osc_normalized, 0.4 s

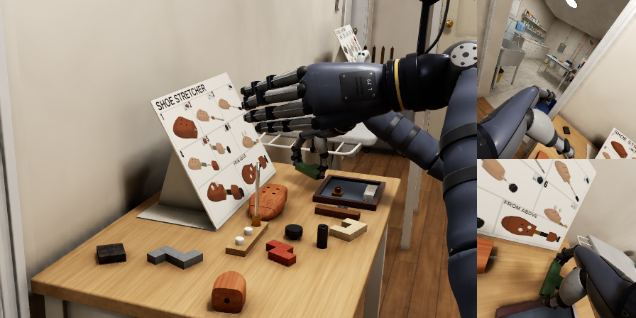R 347 -670 58, 7 -11 -99, 60 -79 13, 68, tips 15 3 125, 24 86 125, 6 86 125, -10 42 57, -22 41 51. L 497 -3 371, 42 -83 -36, -90 -43 -7, 96, tips 15 12 123, 21 -106 124, 4 -106 125, -13 -107 122, -28 -104 102. Base. Camera 600 750 518, -5 -95 -30, -100 5 2

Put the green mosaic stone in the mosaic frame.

[-0.287, 0.359, 0.052, -0.062, 0.043, 0.402, -0.11, 0.000, 0.000, 0.000, 0.000, 0.000, 0.000, 0.000, 0.000, 0.000, 0.000, 0.000, 0.000, 0.000, 0.000, 0.000, 0.000, 0.000, 0.000, 0.000, 0.000, 0.000, -1.00, 0.000, 0.000, 0.000, 0.000, 0.000, 0.000, 0.000, 0.000, 0.000, 0.000, 0.000, 0.000, 0.000, 0.000, 0.000, 0.000, 0.000, 0.000]
